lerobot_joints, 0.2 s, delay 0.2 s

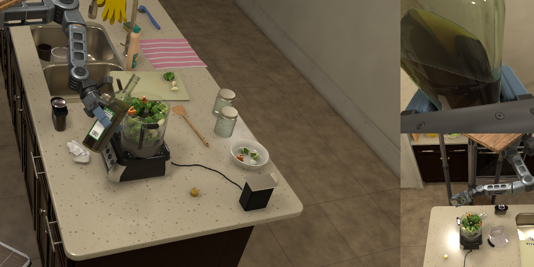R joints 29 92 104 115 0 -27 45, 287 -658 311, -43 -87 -24, -74 19 65, 66. Torso joints 481. Camera -888 -1219 1355, 77 17 -61, 37 -91 21
{"j1.pos": 28.9, "j2.pos": 92.0, "j3.pos": 104.0, "j4.pos": 114.9, "j5.pos": 0.5, "j6.pos": -27.1, "j7.pos": 45.1, "grip.pos": 70, "t1.pos": 481.1}

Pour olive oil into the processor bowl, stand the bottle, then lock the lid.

{"j1.pos": 26.7, "j2.pos": 82.6, "j3.pos": 99.1, "j4.pos": 113.7, "j5.pos": -1.0, "j6.pos": -21.9, "j7.pos": 39.3, "grip.pos": 60, "t1.pos": 481.3}
